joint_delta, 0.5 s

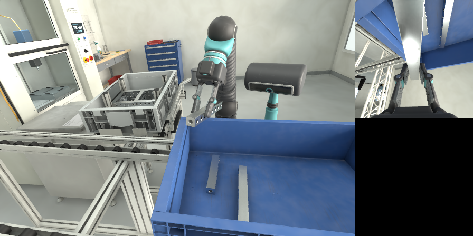R joints -37 -1 39 -12 107 8, 382 189 1103, 56 18 -81, -37 93 -5, 25. Torso joints 88. Camera 691 541 1330, -48 -75 -46, -80 58 -11

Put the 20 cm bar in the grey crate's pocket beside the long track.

R744464529565481427475
